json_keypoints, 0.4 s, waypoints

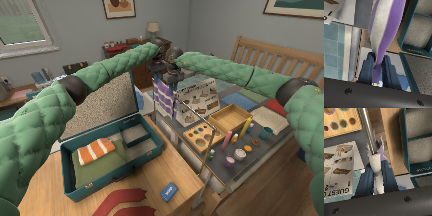R 855 -144 1187, 0 0 -100, -46 89 0, 16. L 1006 -66 1187, 1 0 -100, -45 89 -1, 16. Base. Head -5 38. Camera 177 -26 1636, 77 -6 -64, -9 -100 -1
{"right": {"points": [855.0, -144.3, 1306.7, 863.7, -160.0, 1186.8, 847.2, -128.2, 1186.7]}, "left": {"points": [1004.8, -66.2, 1306.5, 997.9, -50.5, 1186.4, 1014.1, -82.5, 1186.6]}, "base": [0.0, 0.0, 0.000], "head": [-0.087, 0.663]}

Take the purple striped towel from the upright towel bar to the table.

{"right": {"points": [854.9, -143.7, 1311.7, 862.9, -158.2, 1191.6, 847.6, -128.6, 1191.7]}, "left": {"points": [1003.4, -69.3, 1312.4, 997.5, -55.5, 1192.3, 1011.4, -83.8, 1192.6]}, "base": [-0.1, 0.1, 0.000]}
